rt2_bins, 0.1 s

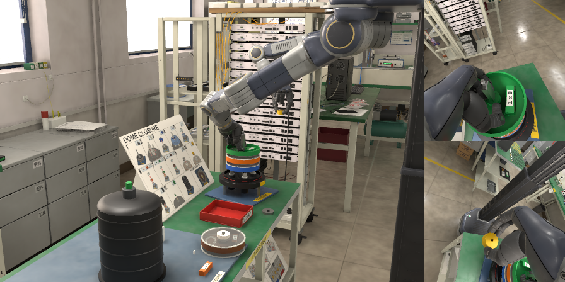R 410 -365 287, 0 0 -100, -95 32 0, 24, tips 15 25 124, 24 64 125, 6 64 126, -10 43 56, -22 42 51. L 476 -142 166, -37 -8 -93, -23 97 0, 13, tips 17 -27 106, 18 -65 108, 6 -43 71, -10 -40 64, -21 -39 57. Base. Camera -111 1341 611, 42 -87 -25, -90 -44 0

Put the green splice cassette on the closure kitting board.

0 128 128 128 128 128 128 232 128 128 128 128 128 128 128 128 128 128 128 128 128 128 128 128 128 135 128 128 128 255 129 126 128 129 130 128 128 128 127 128 128 127 128 128 128 128 128 128
